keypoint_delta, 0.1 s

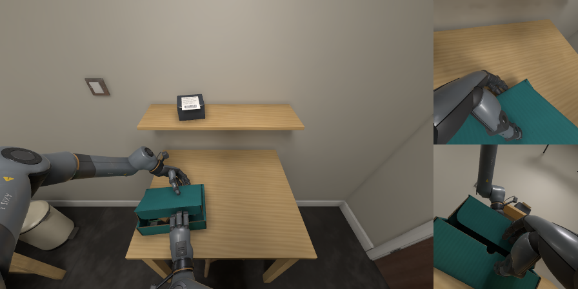R -151 646 256, -21 62 76, -5 -78 63, 50, tips 17 14 123, 27 80 124, 6 81 124, -16 84 121. L -155 637 416, 53 63 -57, -19 -57 -80, 82, tips 17 3 123, 28 -96 125, 6 -96 124, -17 -95 121. Base. Head 0 42. Camera 1521, 0 67 74, 100 0 0

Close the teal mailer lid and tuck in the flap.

R501505501502507492501503500t500500500i500500500m500500501r500499500 L502499490500514507499502505t500500500i500500500m500504500r500504500 B500500500 E499500
